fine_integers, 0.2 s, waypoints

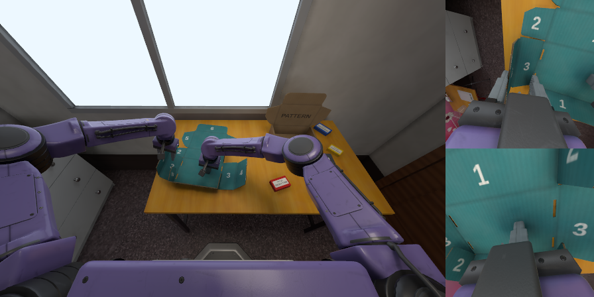R 511 75 775, 3 14 -99, -15 -98 -14, 0. L 534 265 878, 3 24 -97, -15 -96 -25, 48. Base. Head 0 52. Camera 122 0 1456, 62 0 -79, 0 -100 0
51072,7532,77492,-29908,2361,-295,0,53370,26512,87788,-28859,2174,-195,4764,0,0,0,18,9062

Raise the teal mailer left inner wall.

51008,7501,76278,-29915,2369,-207,0,55679,26636,88276,-28947,2179,-204,5036,0,0,0,25,9062
